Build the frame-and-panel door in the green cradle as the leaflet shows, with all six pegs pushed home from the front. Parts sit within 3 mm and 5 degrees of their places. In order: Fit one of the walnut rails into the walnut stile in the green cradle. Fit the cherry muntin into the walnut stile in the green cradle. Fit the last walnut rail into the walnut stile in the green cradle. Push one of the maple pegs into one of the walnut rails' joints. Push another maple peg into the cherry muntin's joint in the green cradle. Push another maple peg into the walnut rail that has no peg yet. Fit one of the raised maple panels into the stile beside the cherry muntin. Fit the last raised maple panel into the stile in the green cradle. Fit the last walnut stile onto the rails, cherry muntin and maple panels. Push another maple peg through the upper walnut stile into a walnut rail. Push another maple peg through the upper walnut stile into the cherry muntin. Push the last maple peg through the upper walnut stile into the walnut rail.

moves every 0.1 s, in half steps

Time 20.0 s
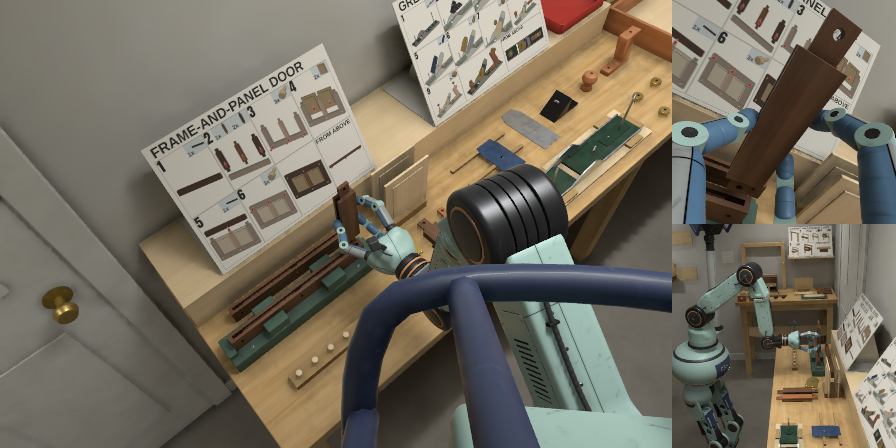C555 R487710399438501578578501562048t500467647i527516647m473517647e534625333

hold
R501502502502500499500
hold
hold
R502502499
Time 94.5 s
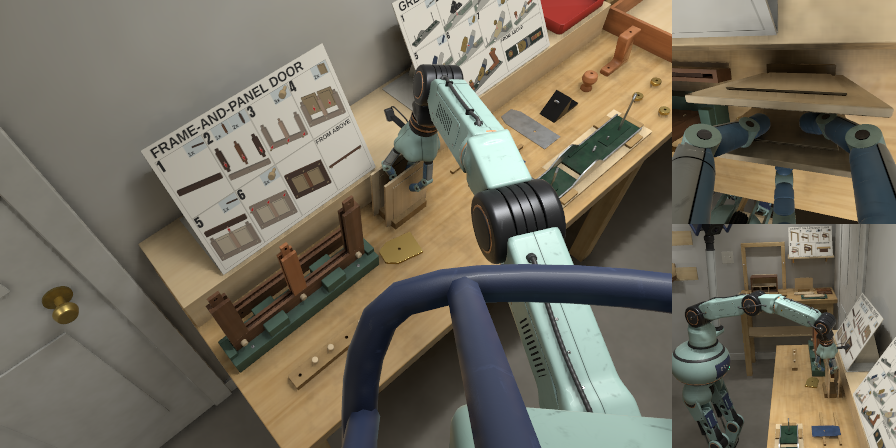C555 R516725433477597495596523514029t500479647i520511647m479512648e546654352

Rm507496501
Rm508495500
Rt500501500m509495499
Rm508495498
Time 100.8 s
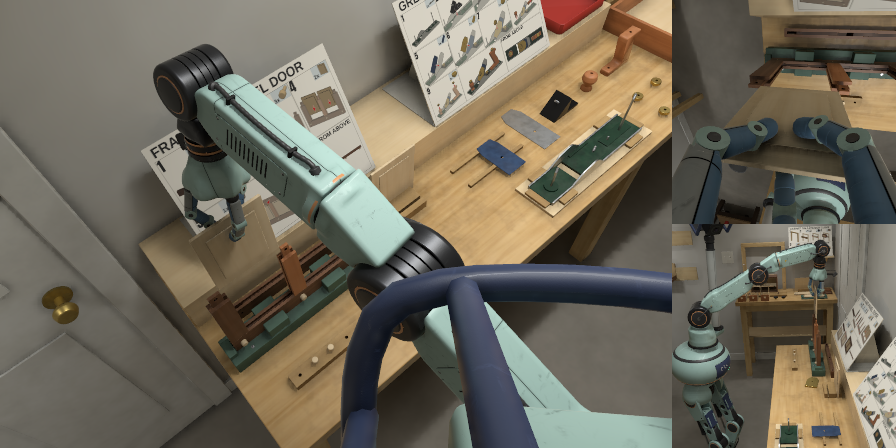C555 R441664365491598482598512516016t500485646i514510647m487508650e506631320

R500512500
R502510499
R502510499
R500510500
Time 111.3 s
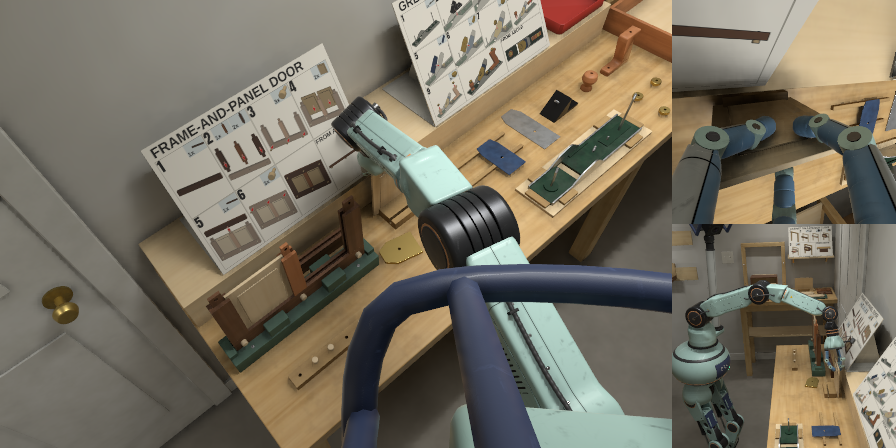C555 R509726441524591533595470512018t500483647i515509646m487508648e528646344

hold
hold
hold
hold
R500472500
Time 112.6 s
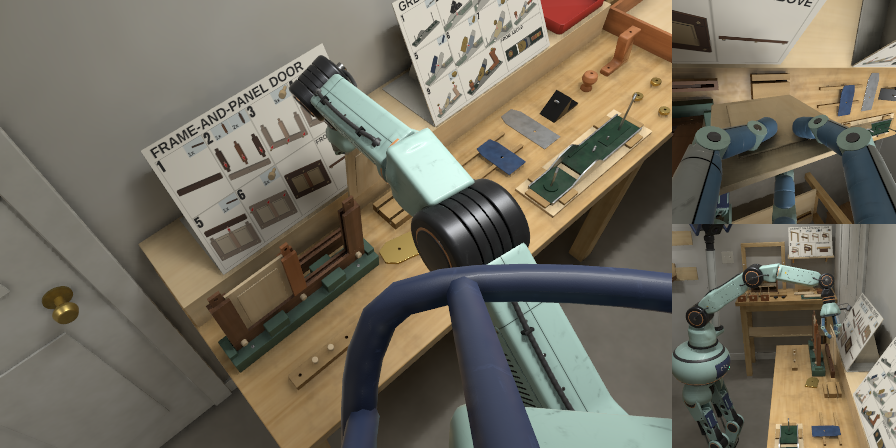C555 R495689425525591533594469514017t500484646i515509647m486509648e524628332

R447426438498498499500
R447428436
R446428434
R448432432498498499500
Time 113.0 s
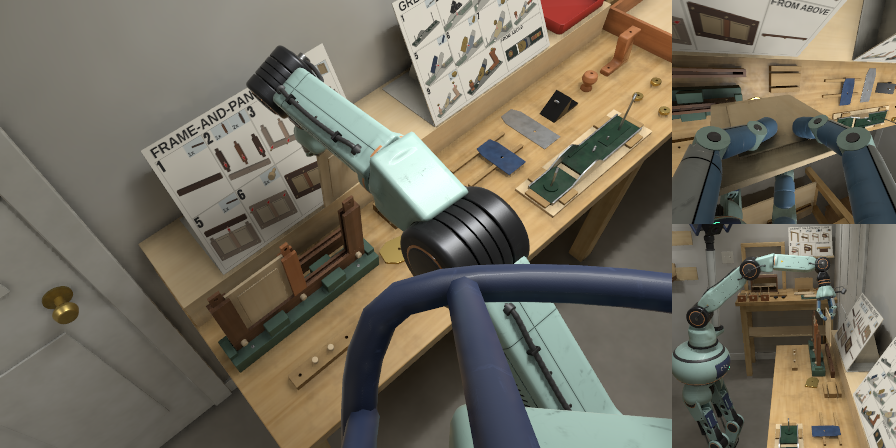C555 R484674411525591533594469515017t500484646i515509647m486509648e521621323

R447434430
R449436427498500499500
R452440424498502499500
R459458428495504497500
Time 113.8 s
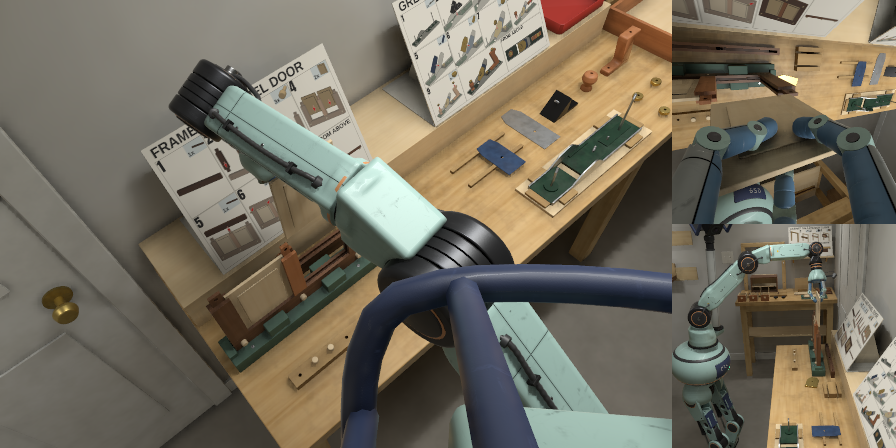C555 R469662388528592528593467516017t500484646i514509647m486508648e514616312

R499506498
hold
hold
hold
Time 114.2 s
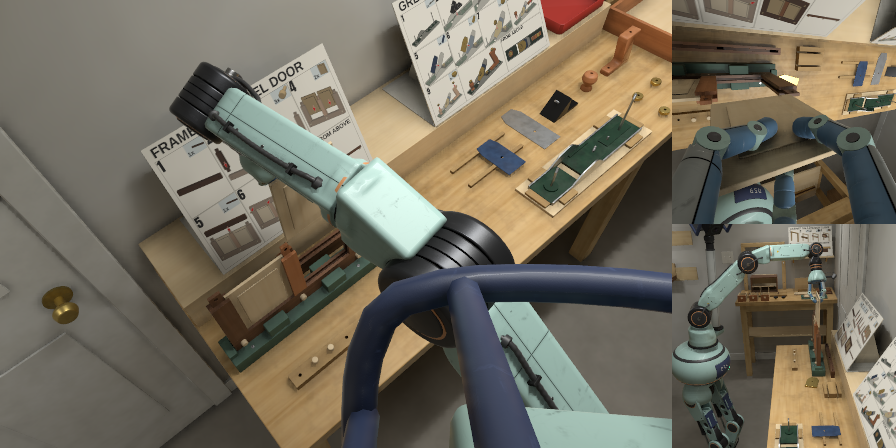C555 R469663388528592528593467516017t500484646i514509647m486508648e514615311

R502502499500502500500
R502506499502504499500
R501506498504506499500
R501506498504506499500
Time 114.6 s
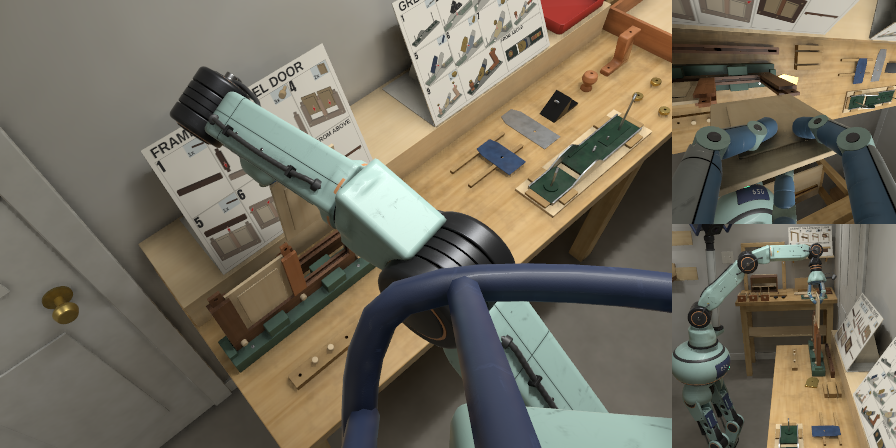C555 R469664387529591529593466512017t500484646i514509647m486508648e514615311

R501508498
R502510499
R502512499
R500512500
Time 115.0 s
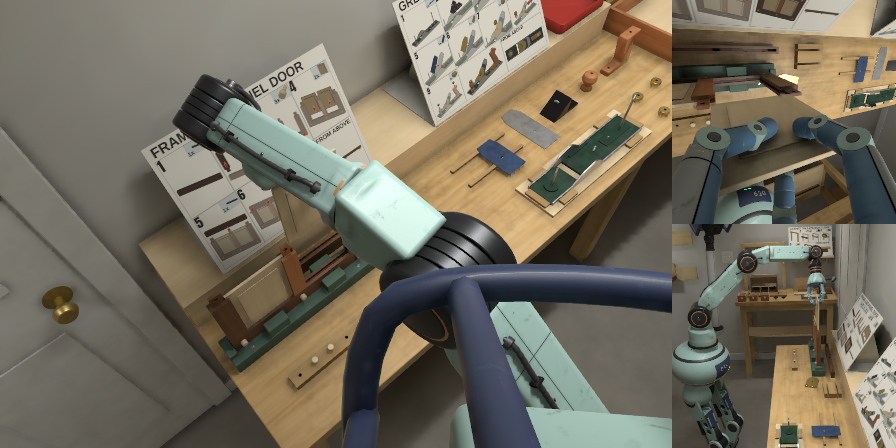C555 R470666387530591529593466511017t500484646i514509647m486508648e514615311

R500510500
R500510500
R500510500
R500512500
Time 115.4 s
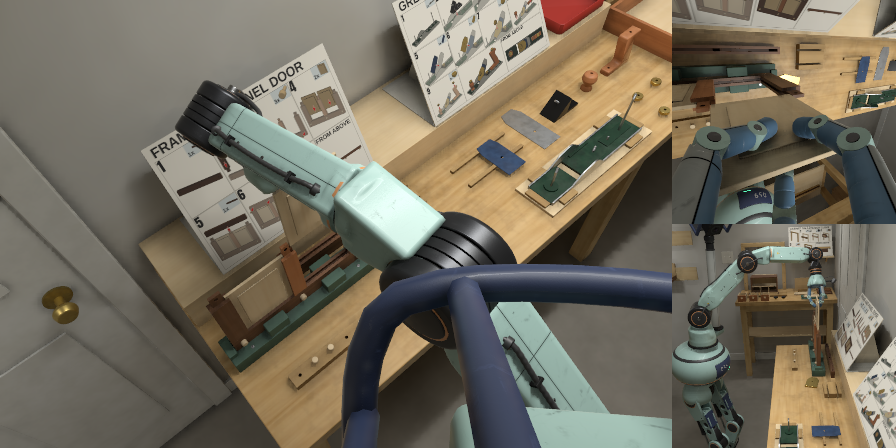C555 R469669387530591529593466511017t500484646i514509647m486508648e514615311

R500512500
R500510500
R501510498
R501512498
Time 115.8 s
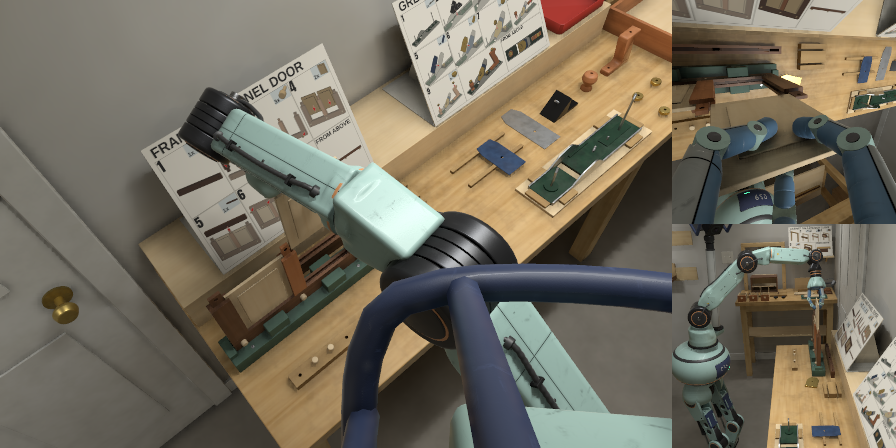C555 R470671387530591529593466511017t500484646i514509647m486508648e515615311

R500510500
R500510500
R500512500
R500508500
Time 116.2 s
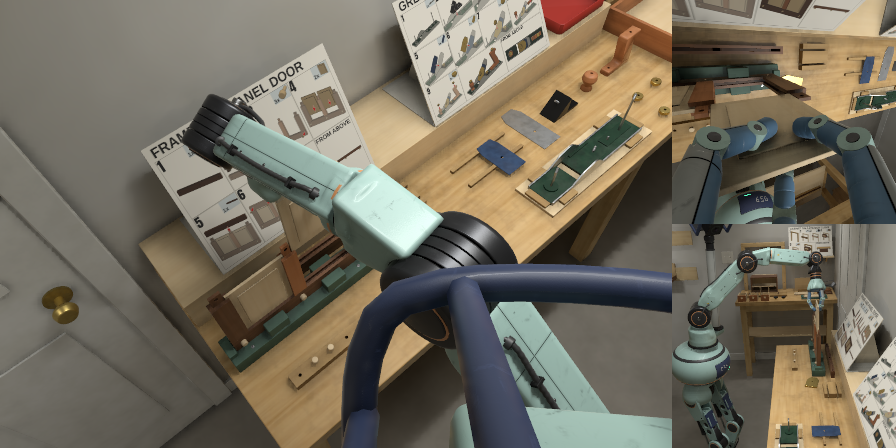C555 R470674387530591529593466511017t500484646i514509647m486508648e515615311

hold
R500500500
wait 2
R500514500
R499532498
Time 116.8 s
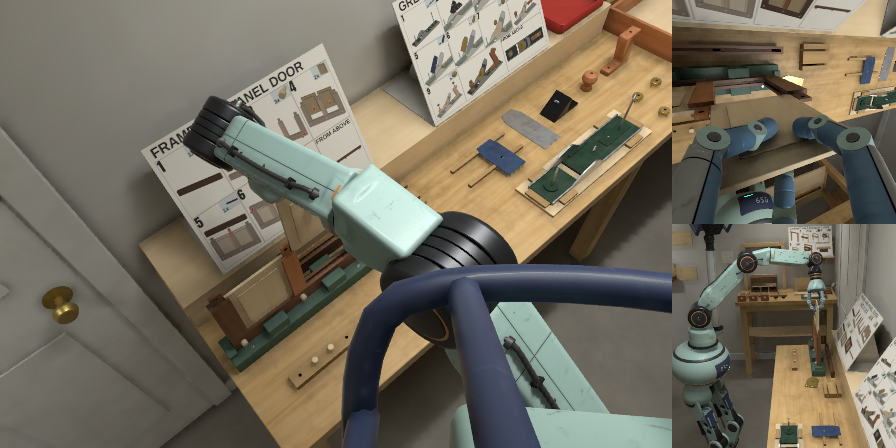C555 R470675387530591529593466511017t500484646i514509647m486508648e515615311

R499546498
R500552500
R502558499
R502562499
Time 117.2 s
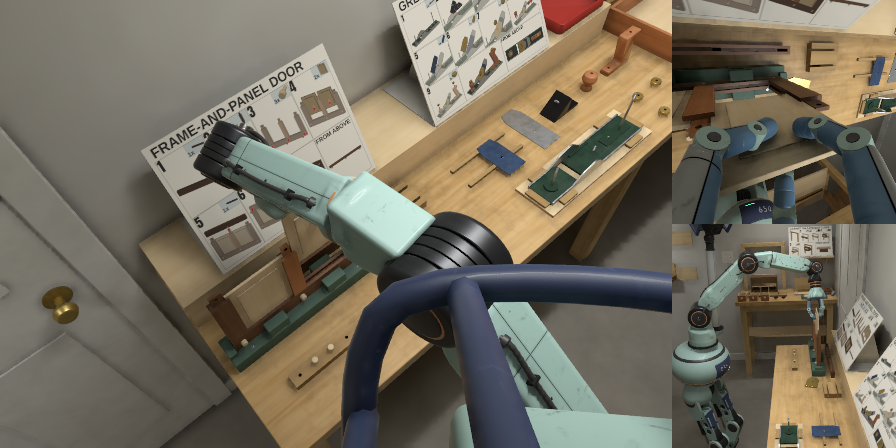C555 R470687387530591529593466511017t500484646i514509647m486508648e514616312

R499560498
R499558498
R502554499
R502550499
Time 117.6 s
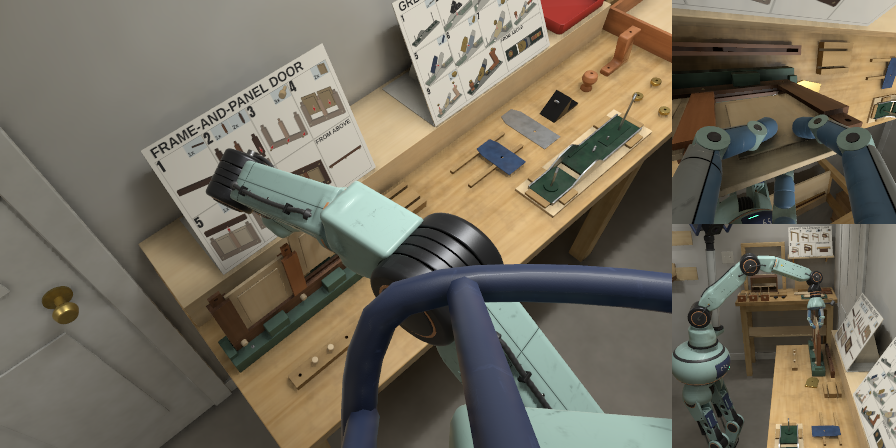C555 R470700387530591529593466511017t500484646i514509647m486508648e512619313

R500540500
R499530498
R499522498
R500516500
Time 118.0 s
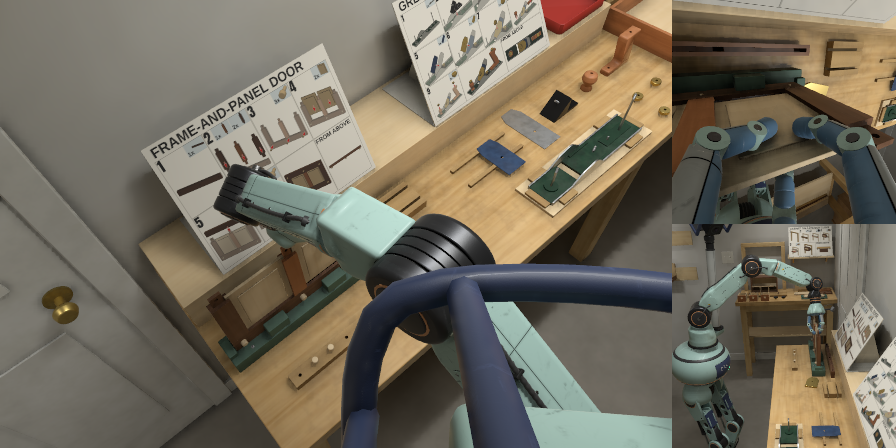C555 R470707387530591529593466511017t500484646i514509647m486508648e511620314

R500514500
R502512499
hold
R500502500
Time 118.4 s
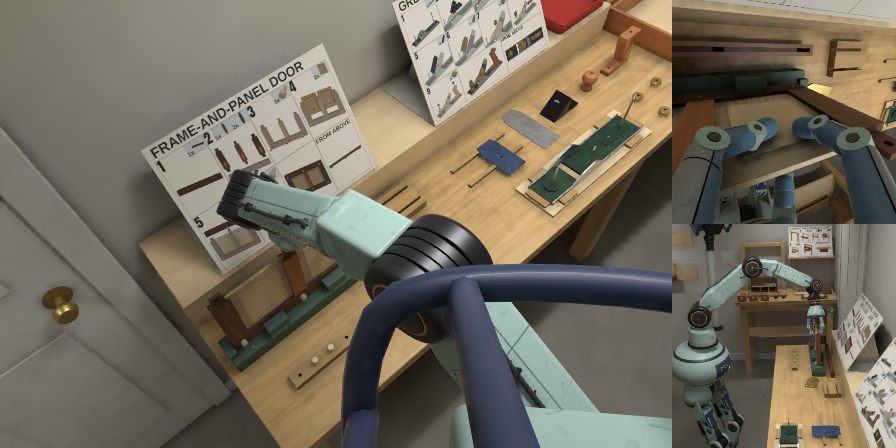C555 R470709387530591529593466511017t500484646i514509647m486508648e511621315

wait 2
Rt500499500i501500500m506497497
Ri500499500m502499499
Ri501501500m499501500
Rt500497500i502502500m497502500
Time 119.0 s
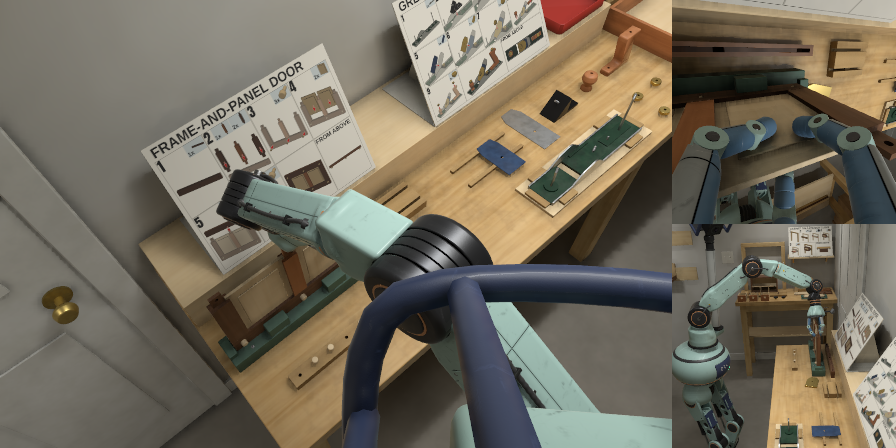C555 R470709387530591529593466511019t500483646i515509647m485509648e511621315

Rt500495500i504503500m496502500
Rt500488500i508505500m489506499
Rt500491500i506503500m492504499
Rt500496500i504502500m495502499
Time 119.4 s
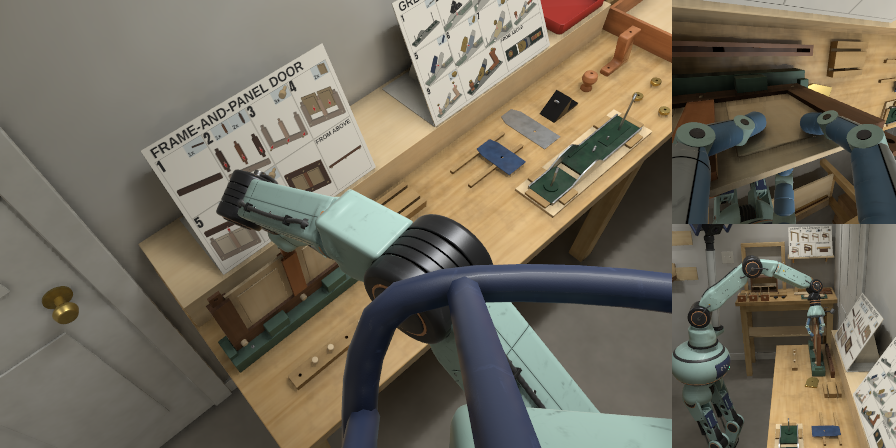C555 R470709387530591529593466511038t500472646i522513647m476514647e511621315

Rm499500499
hold
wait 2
R500476500t500492500i507504500m494504500
R498452501500498500500
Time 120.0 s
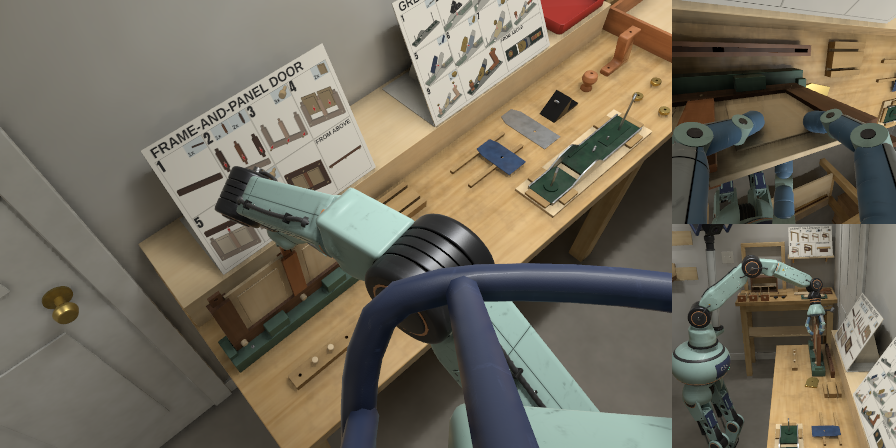C555 R470706387530591529593466511045t500469647i526515647m473515647e511621315

R495436504498486499500i506503500
R488434510495470497500
R476452517494444493500m499501500
R465478524491420490500
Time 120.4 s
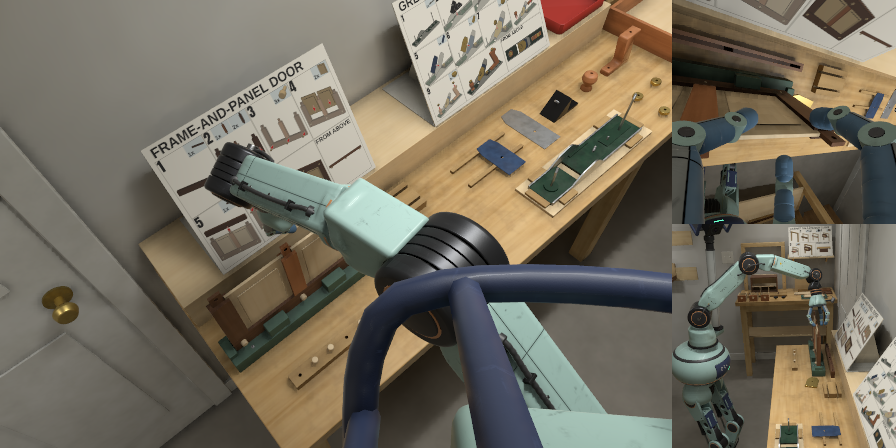C555 R466694390523591534584464541053t500465646i530517647m470517647e513617312

R459500526491408490500
R460508528493408490500
R459512530495408491500
R457514531497406490500
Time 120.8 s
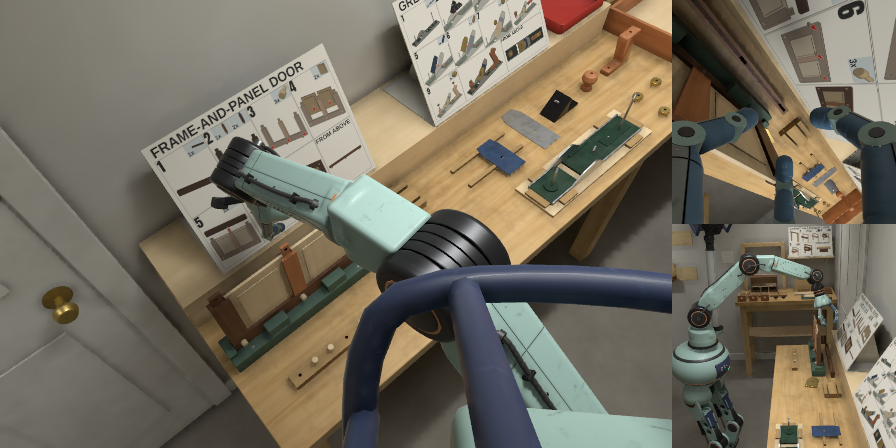C555 R456696396504592539535462586054t500465646i530517647m470518647e514618314

R459518530500406492500
R459524526502406491500
R466530520504410491500
R474534511504416491500
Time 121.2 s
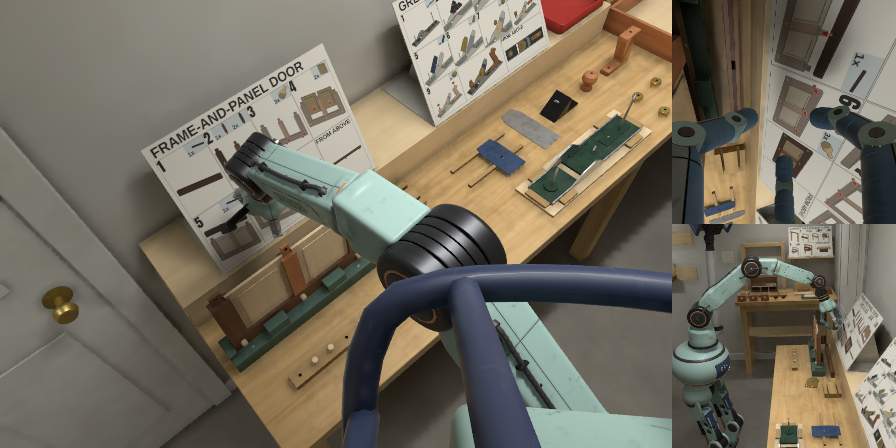C555 R447702401485592536470461587054t500465646i530517647m470518647e514621318

R483532505504426493500
R490528501505440495500
R494520500505458496500
R496514499503472497500
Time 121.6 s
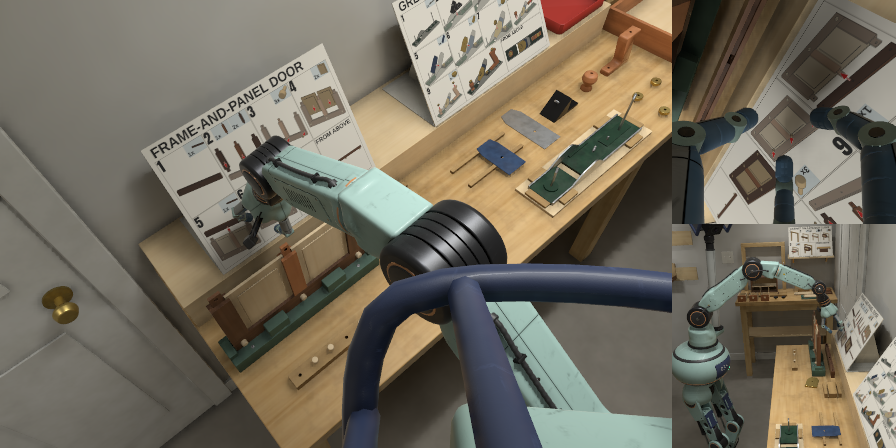C555 R445707402475592532437460567054t500465646i530517647m470518647e515623320

R498508499502484499500
hold
hold
hold
Rt500510502i497499502m502498502
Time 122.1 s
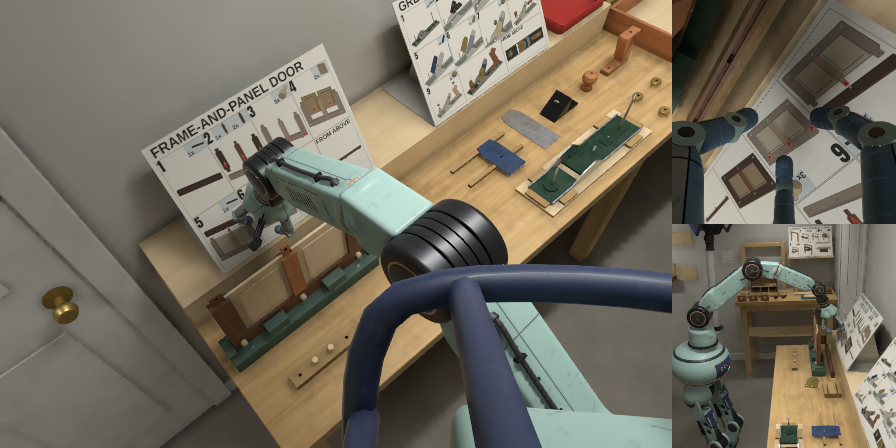C555 R444708401474591531434460563054t500465646i530517647m470518647e515623321

Rt500530502i495499506m504497506
Rt500549494i491499508m507495508
Rt500555482i483494505m515491505
Ri488496502m511493503
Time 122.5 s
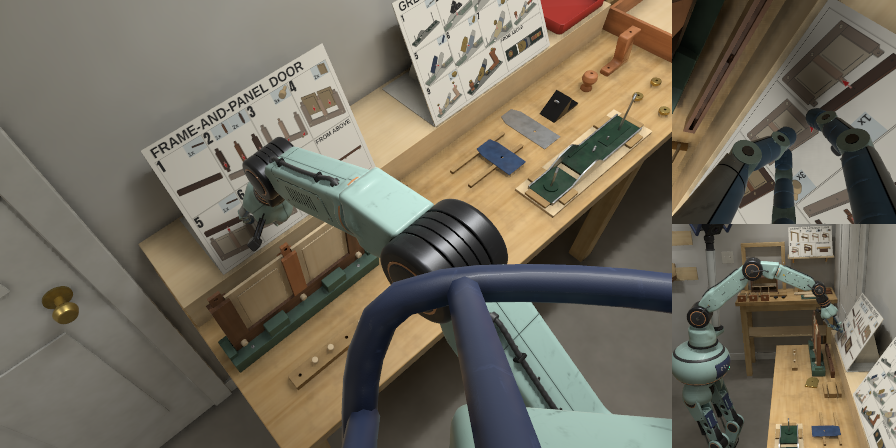C555 R444708401474591531434460564031t500514643i523517655m476514655e515623321

Ri492497500
Rt500506495i495498500m504497500
Rt500503498i496498500
Rt500494504
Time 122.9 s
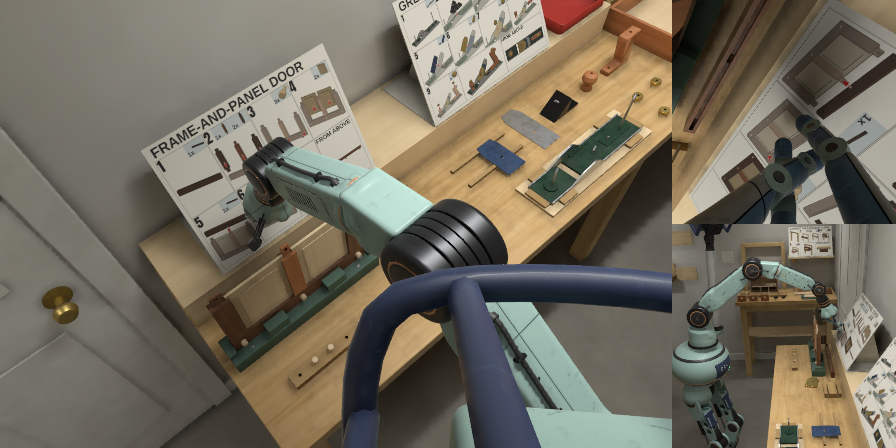C555 R444708401474591531434460564031t500532631i514513655m484509656e515623321

Rt500490507
Rt500490507
Rt500489506
Rt500489506
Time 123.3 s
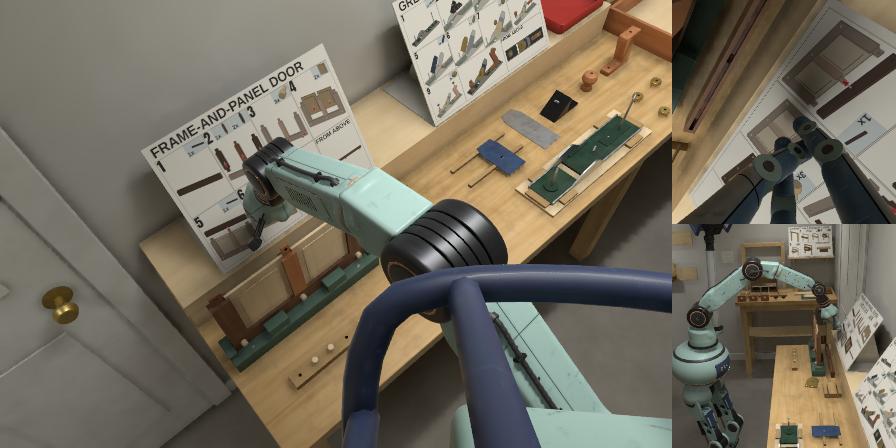C555 R444708401474591531434460564021t500521639i512512655m484508656e515623321

Rt500489506
Rt500488505
Rt500488505
Rt500488504
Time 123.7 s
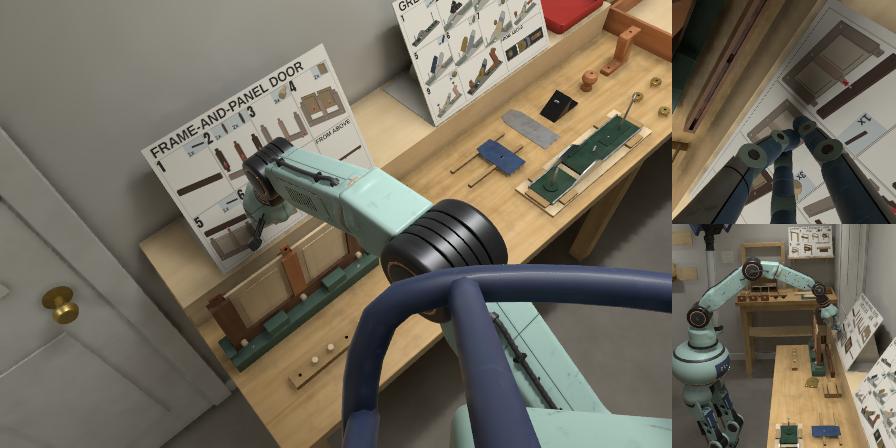C555 R444708401474591531434460564011t500506646i512512655m484508656e515623321

Rt500488504
Rt500488503
Rt500488503
Rt500488502
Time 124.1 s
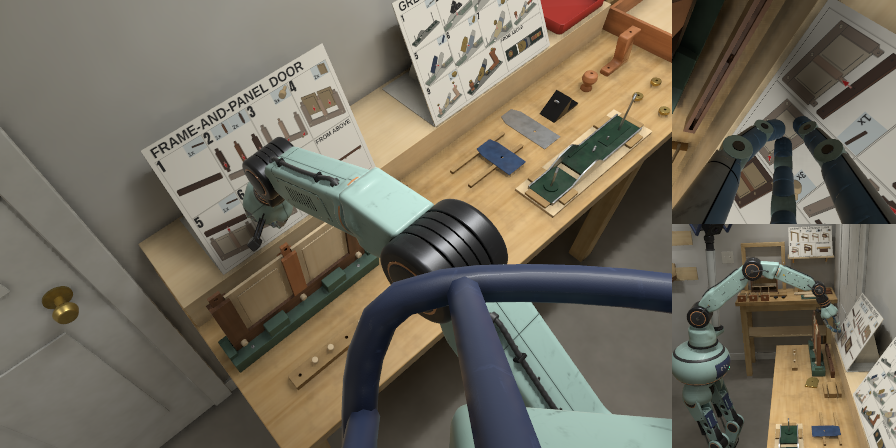C555 R444708401474591531434460564013t500491651i512512655m484508656e515623321

R500502500499500498500t500488501
R501516498492500494500t500489500
R502532493486500487500t500491498
R506550492479500483500t500491498
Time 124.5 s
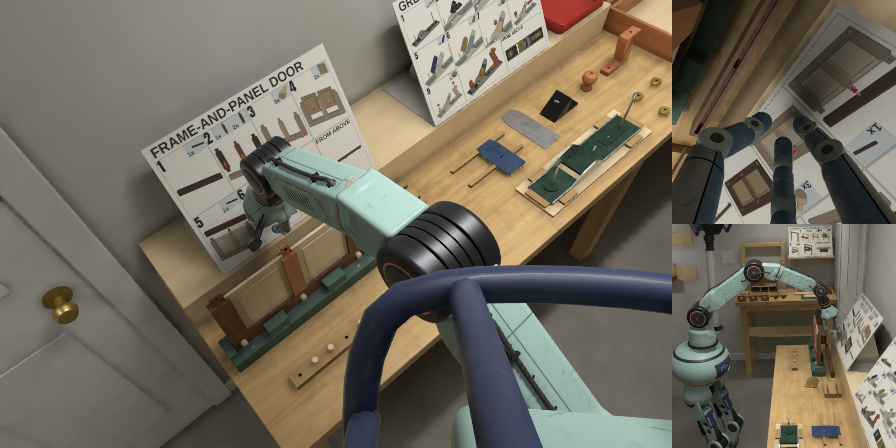C555 R445711401478594526432466565022t500477651i512512655m484508656e513626323

R507562490473500478500t500492497
R509574487473500476500t500492497
R508580485475500478500
R509578487484500486500
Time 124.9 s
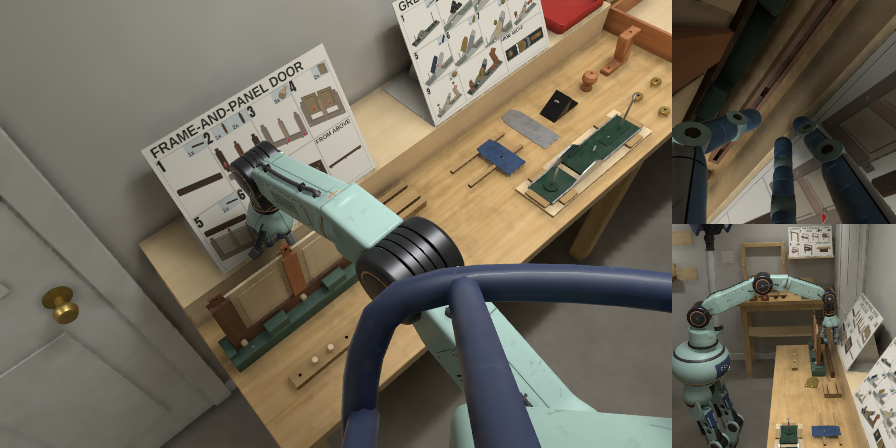C555 R447726397494600507429491570029t500467647i512512655m484508656e507644330

R506572490494498493500t500500499
R505556495t500502498
R501540498500500500500t500503498
R500522500
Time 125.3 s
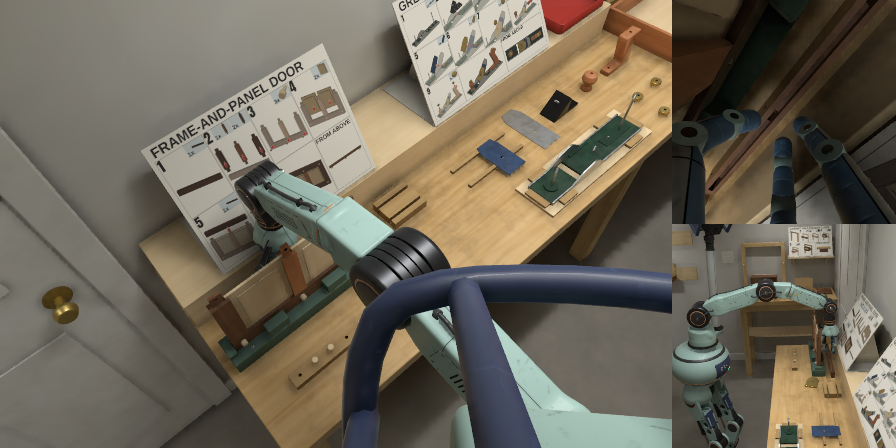C555 R448739396497600504428495569028t500469645i512512655m484508656e505651332

hold
hold
Rt500499501
R500500500t500498501
R500504500t500497501
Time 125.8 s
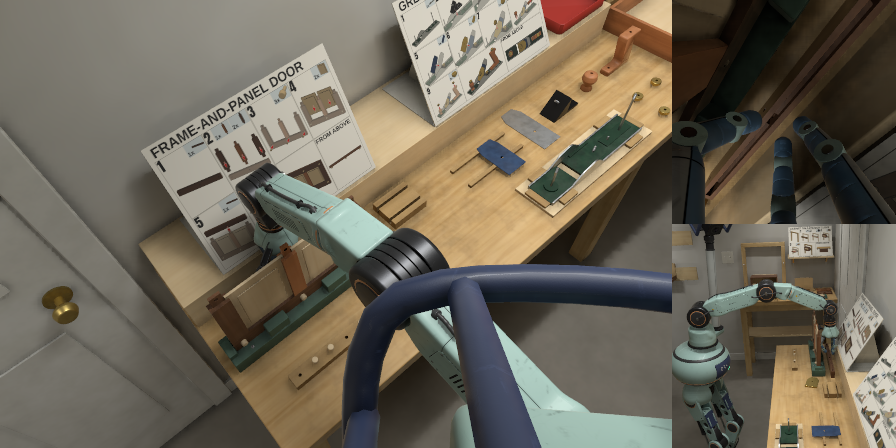C555 R448740396497600504428495569028t500469645i512512655m484508656e505652332

R500510500500502500500
R500512500
R500512500
R500512500t500501500
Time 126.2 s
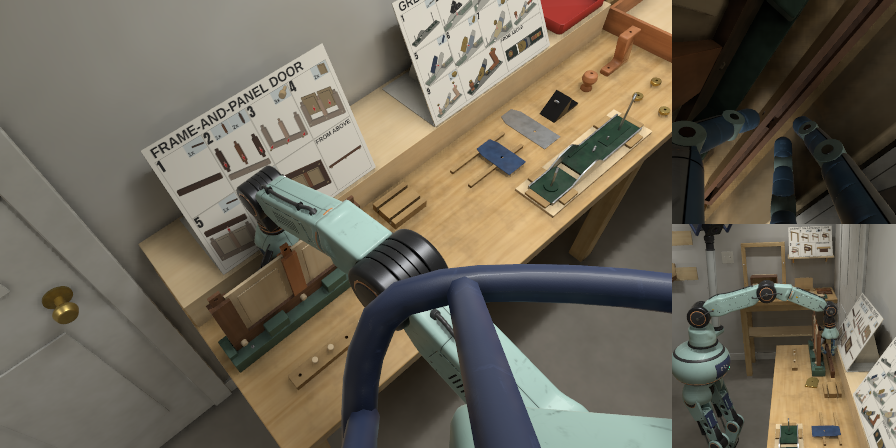C555 R448742396497600504429495570029t500467646i512512655m484508656e504653332

R500512500
R500510500
R500510500t500501499
R500512500
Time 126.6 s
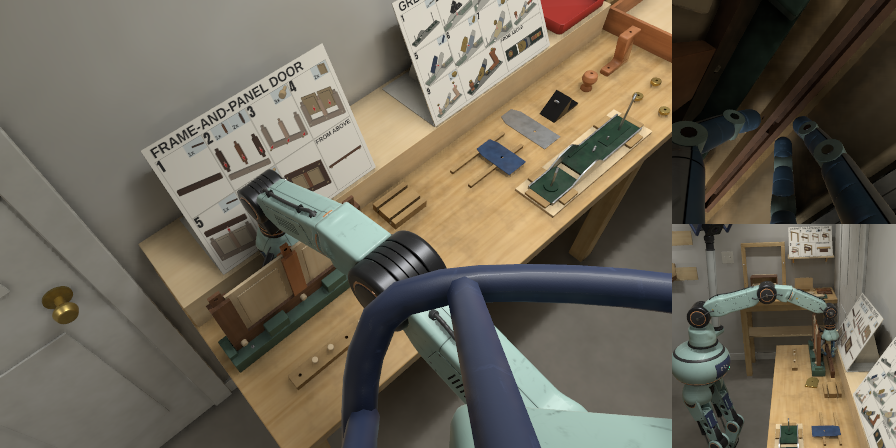C555 R448745396497600504429495570028t500468646i512512655m484508656e504654332

R500512500
R500510500
R500510500
R500510500t500500501
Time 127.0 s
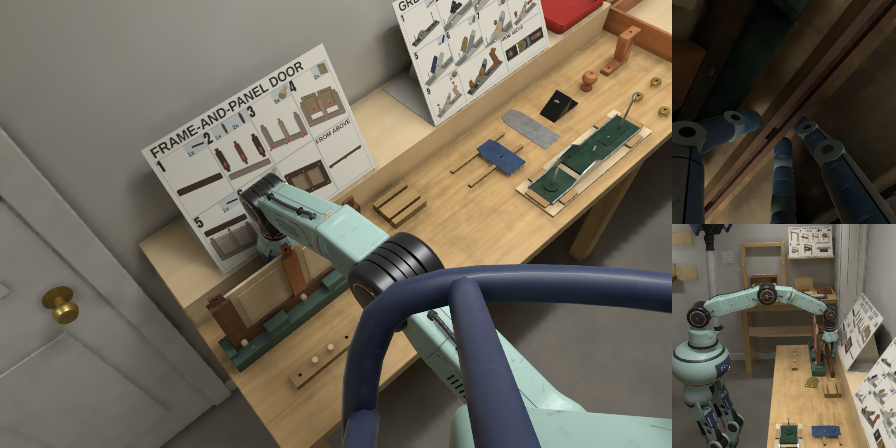C555 R448747396497600504429495570028t500469645i512512655m484508656e504656333

Rt500499501
R500502500
hold
hold
Rt500514500
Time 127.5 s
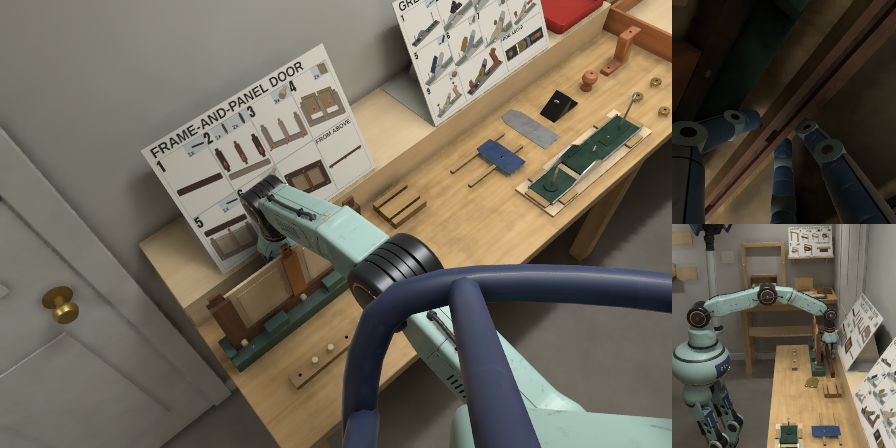C555 R448748396497600504429495570028t500468646i512512655m484508656e504656333

Rt500512501
Rt500514500
Rt500516496
Rt500520493
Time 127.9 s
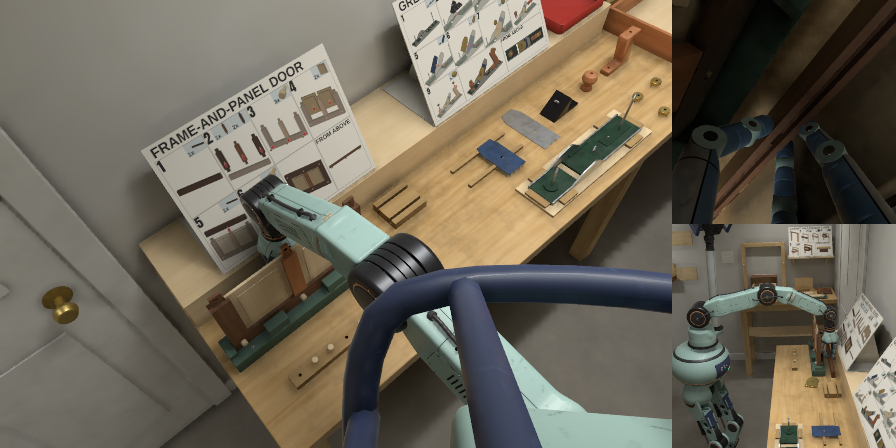C555 R448748396497600504429495570022t500482647i512516655m484511656e504656333

Rt500521491
Rt500522489
Rt500521488
Rt500518489i499492499
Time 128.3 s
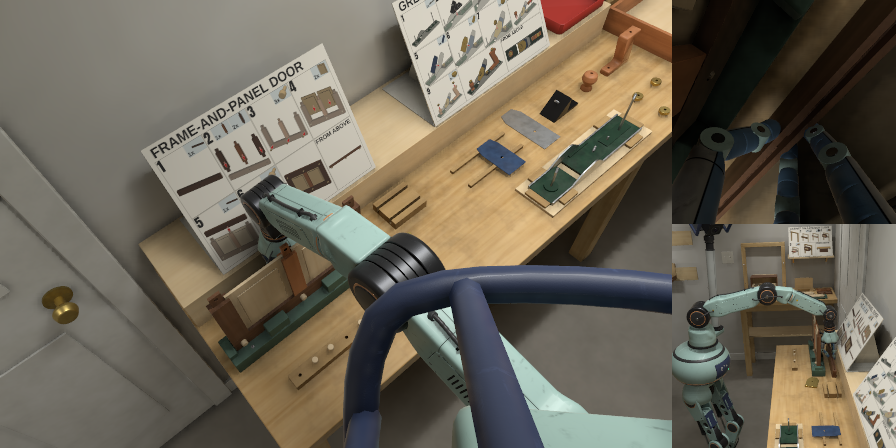C555 R448748396497600504429495570023t500488646i512521655m484516656e504656333

hold
hold
R499480502
R499458502
R497436503
